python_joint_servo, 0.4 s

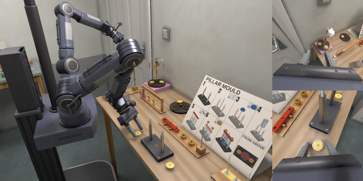R joints 9 52 17 139 63 -68 166, 356 -241 25, 37 -43 -82, -76 -65 0, 56. L joints 32 8 -1 97 38 45 94, 508 395 308, 68 -32 -66, -43 -90 0, 50. Torso joints 534. Camera 123 -1080 699, 24 86 -45, 95 -30 -6
right.servo_j([0.164, 0.909, 0.302, 2.419, 1.094, -1.187, 2.898])
right.gripper.move(0.056)
left.servo_j([0.559, 0.147, -0.016, 1.693, 0.659, 0.788, 1.632])
left.gripper.move(0.050)
torso.move(0.534)

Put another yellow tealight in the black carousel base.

right.servo_j([0.164, 0.924, 0.298, 2.412, 1.092, -1.193, 2.909])
right.gripper.move(0.034)
left.servo_j([0.559, 0.147, -0.016, 1.693, 0.659, 0.788, 1.633])
